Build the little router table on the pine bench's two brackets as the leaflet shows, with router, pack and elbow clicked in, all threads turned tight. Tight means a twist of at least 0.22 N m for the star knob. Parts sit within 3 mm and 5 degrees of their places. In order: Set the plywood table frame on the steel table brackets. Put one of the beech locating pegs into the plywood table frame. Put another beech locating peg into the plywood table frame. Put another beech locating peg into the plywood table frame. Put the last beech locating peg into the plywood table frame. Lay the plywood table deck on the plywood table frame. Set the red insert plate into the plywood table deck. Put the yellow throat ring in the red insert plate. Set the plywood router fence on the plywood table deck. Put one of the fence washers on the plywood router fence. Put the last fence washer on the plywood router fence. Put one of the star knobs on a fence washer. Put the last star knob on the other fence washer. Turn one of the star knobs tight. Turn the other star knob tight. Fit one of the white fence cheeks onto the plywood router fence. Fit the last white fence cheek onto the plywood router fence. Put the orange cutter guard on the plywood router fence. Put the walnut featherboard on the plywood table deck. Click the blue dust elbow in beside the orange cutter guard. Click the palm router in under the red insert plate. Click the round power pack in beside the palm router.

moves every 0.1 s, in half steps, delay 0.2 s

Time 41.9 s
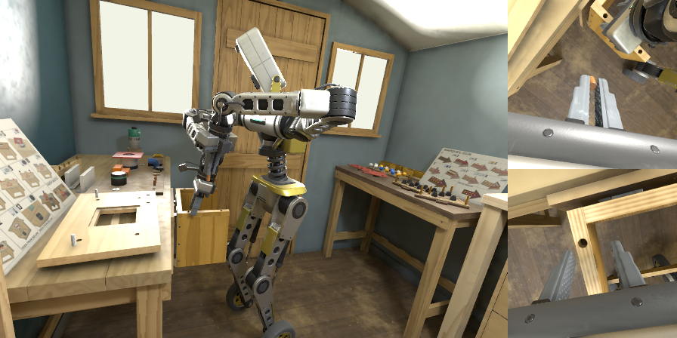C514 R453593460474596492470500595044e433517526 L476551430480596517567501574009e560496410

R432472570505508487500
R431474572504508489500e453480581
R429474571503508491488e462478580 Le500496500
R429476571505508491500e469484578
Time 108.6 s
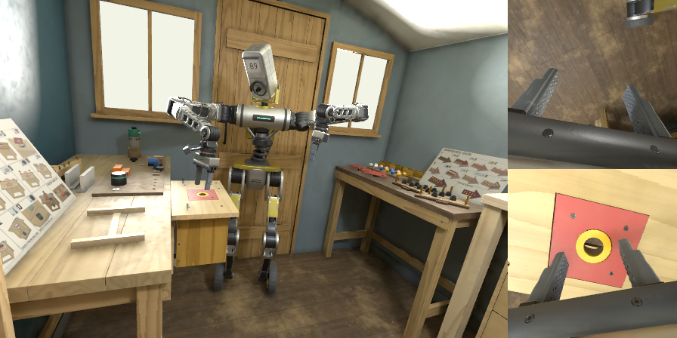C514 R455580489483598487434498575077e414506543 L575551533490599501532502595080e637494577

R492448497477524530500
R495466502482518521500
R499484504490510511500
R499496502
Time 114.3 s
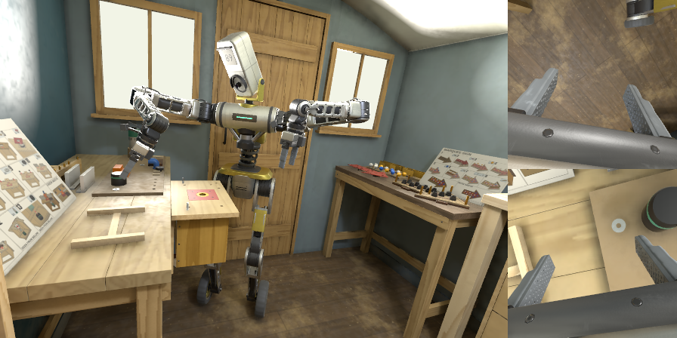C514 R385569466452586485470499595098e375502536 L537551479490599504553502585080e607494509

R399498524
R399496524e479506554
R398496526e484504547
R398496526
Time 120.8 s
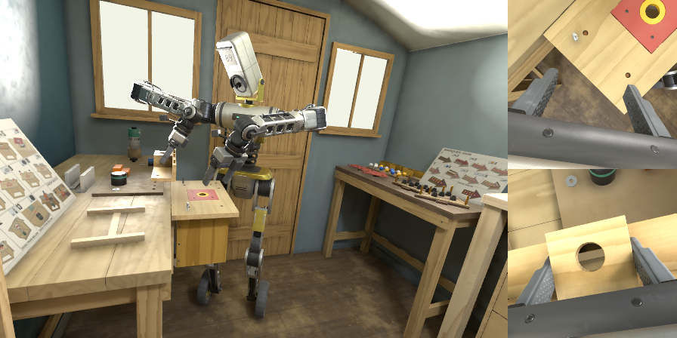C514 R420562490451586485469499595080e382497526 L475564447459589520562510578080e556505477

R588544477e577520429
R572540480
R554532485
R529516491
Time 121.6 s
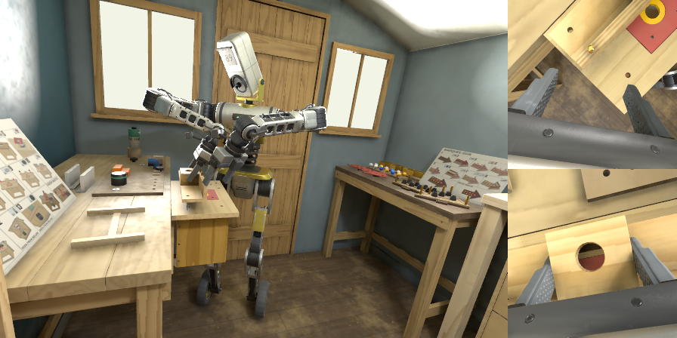C514 R442574484452586484469500595080e402504508 L475564448459589520562510578080e556505477

hold
hold
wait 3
R499510502
R499520504497498501500
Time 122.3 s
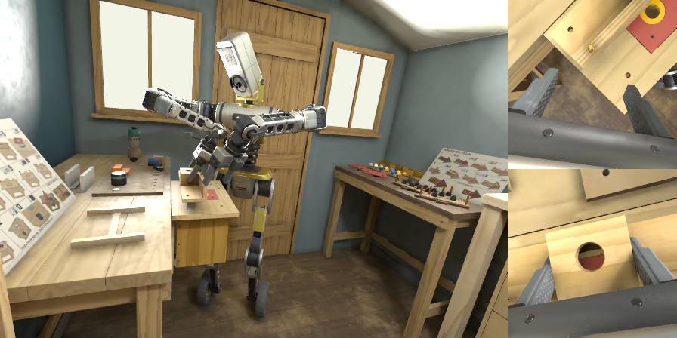C514 R442574484453587485469500595080e401504508 L475564448459589520562510578080e556505477

R499522504
R501518503
R502516501
R500520500
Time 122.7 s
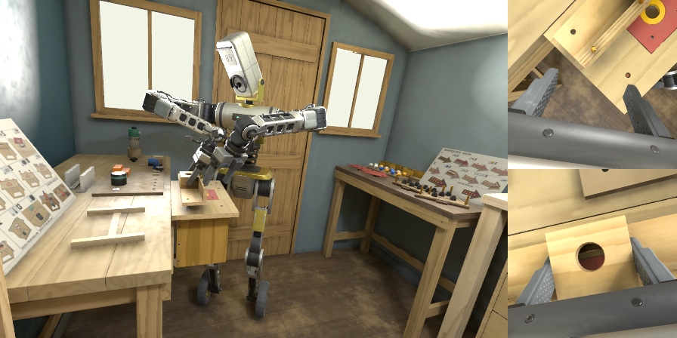C514 R442578485451586485467498595080e402506507 L475564448459589520562510578080e556505477

R500522500 L499500502
R500526500
R499530502
R499536502
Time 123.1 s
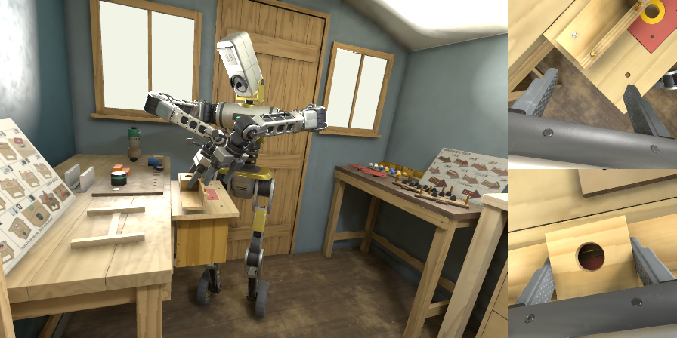C514 R442580485449585487468495594080e404507506 L475564448459589520562510578080e556505477

R497534501
hold
hold
hold
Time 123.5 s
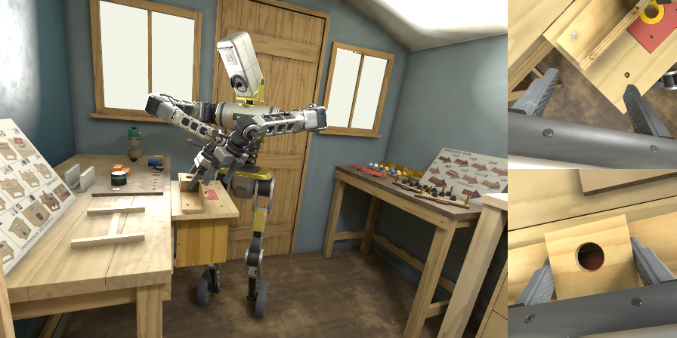C514 R443581485449585487467495594080e405508505 L475564448459589520562510578080e556505477

R497516503
R497504503
R497492503e479488512
R497480503e483480511
R497472501493500496500
R498468499
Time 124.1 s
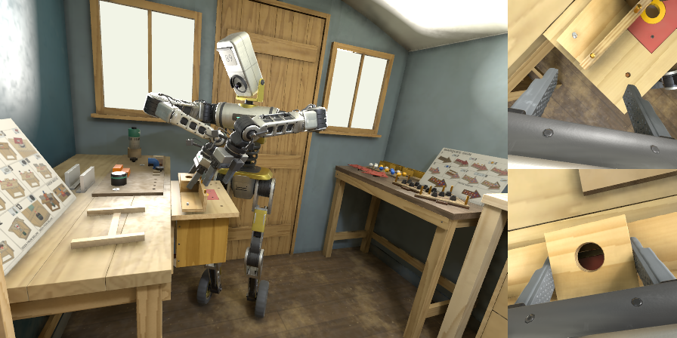C514 R442579485452586484468500595080e402506507 L475564448459589520562510578080e556505477

R500474500
R502484501
hold
hold
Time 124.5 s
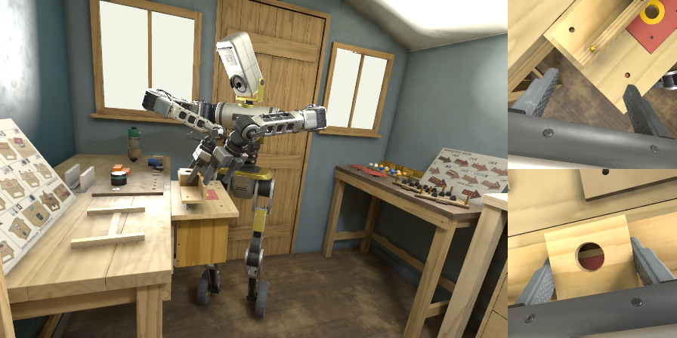C514 R442574485453586483468501595080e401504508 L475564448459589520562510578080e556505477

R500498500
hold
R500500500
R502510501499502497500
R502520501498502495500
R501522503
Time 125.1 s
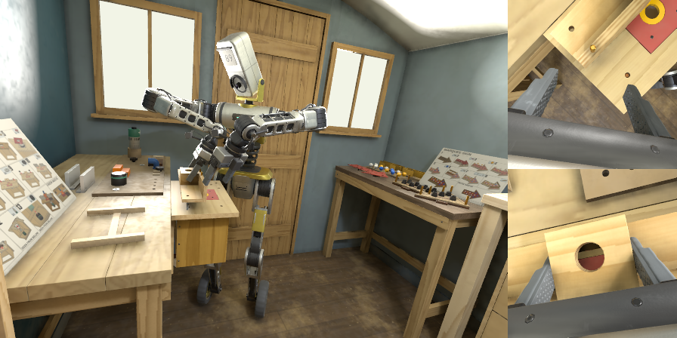C514 R442574485453586483468501595080e401504508 L475564448459589520562510578080e556505477

R501518503
R502516501
R500516500
R500516500
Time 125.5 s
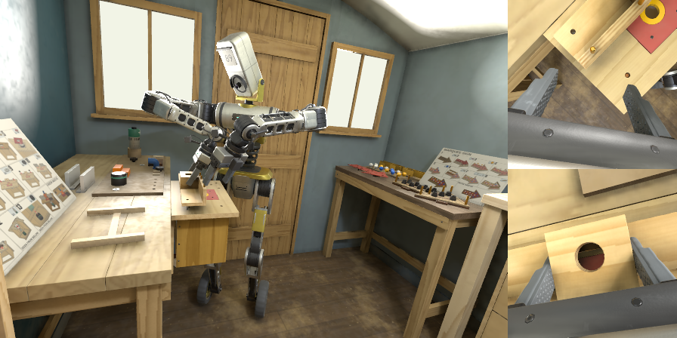C514 R442579485454587483468502595080e401507508 L475564448459589520562510578080e556505477

R500516500
R500516500
R502516501
hold
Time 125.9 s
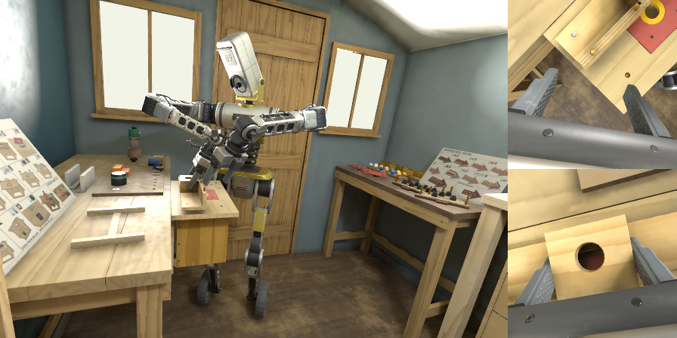C514 R442583485454587483469502595080e401509507 L475564448459589520562510578080e556505477

R500502500
hold
hold
R500500500500500500516 L500486500500500500462
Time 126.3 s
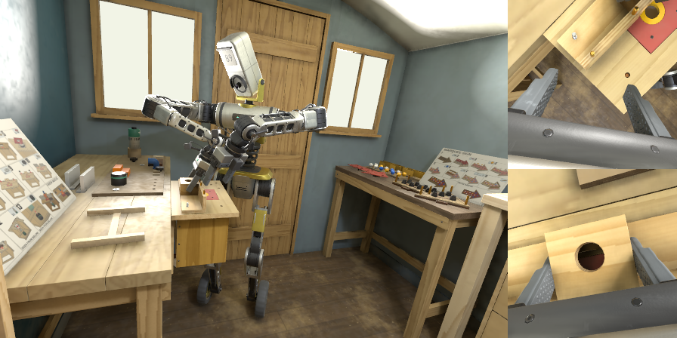C514 R442585485454587483469502595080e401510507 L475564448459589520562510578080e556505477

L500472500
L500470500
L500476500
L500486500
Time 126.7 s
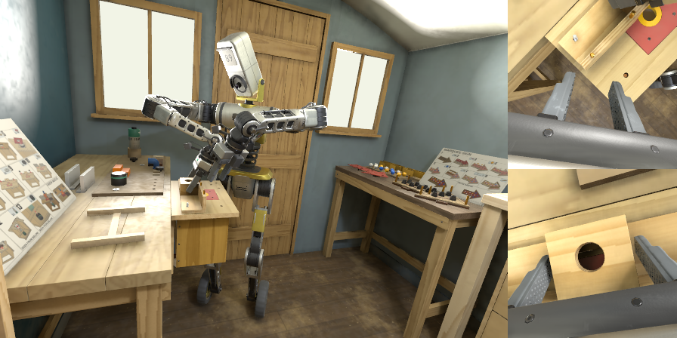C514 R442584485454587483469502595096e401510507 L475560448459589520562510578042e556503477

R500498500 L500494500
R500480500
R500456500e496468505
R500436500
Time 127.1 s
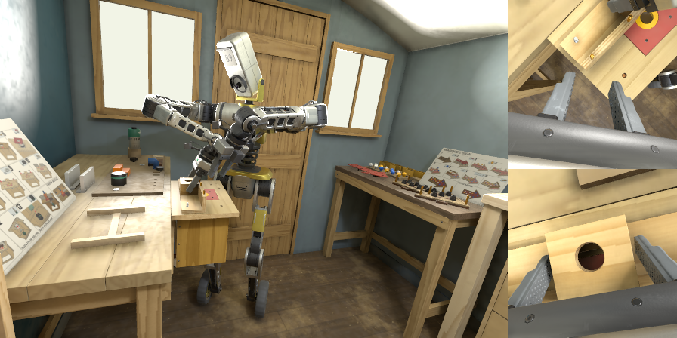C514 R442583485454587483469502595096e401509507 L475558448459589520562510578042e556503477

R500426500
R500426500
R500432500500500500460
R500446500500500500460e501464509
